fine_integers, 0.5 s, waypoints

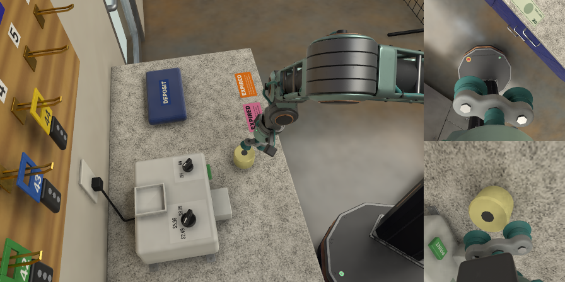R 254 -603 83, 16 -28 -95, -67 67 -31, 40. L 452 -28 484, 4 -7 -100, -28 -96 6, 40. Camera 734 -357 914, -42 -36 -83, -59 80 -4
25405,-60259,8264,-11524,28358,-4990,4000,45163,-2792,48364,30429,-4354,779,4000

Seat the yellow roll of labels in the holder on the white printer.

25160,-60559,5019,-11915,29028,-79,0,45183,-2840,48357,30432,-4352,781,4000
